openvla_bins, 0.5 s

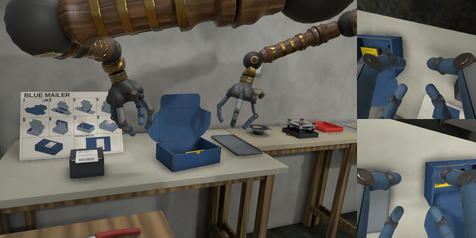R 248 14 1173, -28 96 11, -93 -29 21, 85, tips 0 -52 179, 53 -1 179, -1 53 179, -52 0 179. L -155 27 962, 26 88 39, -24 45 -86, 61, tips 0 41 179, 41 0 179, 0 -40 179, -41 0 179. Base. Camera 457, 5 -97 -24

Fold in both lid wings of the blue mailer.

122 115 135 141 74 121 70 128 140 128 115 128 128 128 116 128 140 128 128 131 118 138 138 179 151 59 128 121 126 119 128 126 128 137 126 138 128 126 128 128 128
